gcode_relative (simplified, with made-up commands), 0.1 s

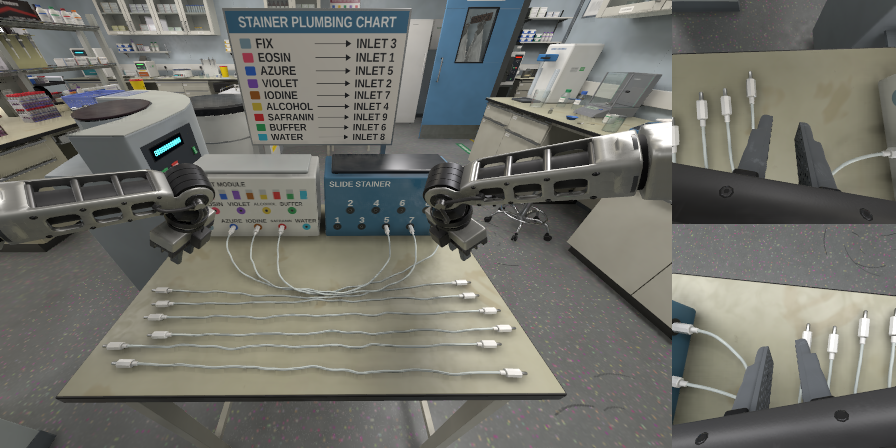R 506 -279 100, 18 -47 -86, -94 -35 -1, 23. L 498 342 98, 14 48 -86, 96 -28 0, 23. Base. Head 0 37. Camera 127 0 461, 80 0 -60, 0 -100 0

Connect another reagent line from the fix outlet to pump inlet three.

T1 G91 G1 X-5.1 Y-0.3 Z-8.4 A-0.1 B0.0 C-3.5 S23.4
T2 G91 G1 X-5.6 Y10.2 Z-7.8 A0.2 B0.0 C3.7 S23.4
